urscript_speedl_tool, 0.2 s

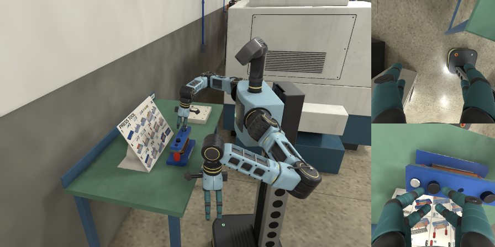R -46 730 1329, -18 98 1, -5 0 -100, 31, tips 17 -24 131, 19 23 131, -19 11 127, -19 -12 127. L 72 657 657, 0 100 0, -1 0 100, 112, tips 19 66 131, 19 -66 131, -19 -66 131, -19 66 131. Base. Camera 1738, -1 47 88, 100 3 0

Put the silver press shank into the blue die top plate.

speedl(in_tool([-0.002, -0.086, -0.064, -0.06, 0.06, -0.44]), a=5) # right
rq_move(160) # right
set_thumb([0.001, 0.007, 0.000]) # right
set_index([0.000, -0.005, -0.001]) # right
set_middle([0.000, 0.021, 0.002]) # right
set_ring([0.000, -0.021, 0.002]) # right
speedl(in_tool([0.000, -0.002, 0.001, 0.00, 0.00, 0.00]), a=5) # left
rq_move(0) # left
set_thumb([0.000, 0.000, 0.000]) # left
set_index([0.000, 0.000, 0.000]) # left
set_middle([0.000, 0.000, 0.000]) # left
set_ring([0.000, 0.000, 0.000]) # left
set_base([0.000, 0.000, 0.00])
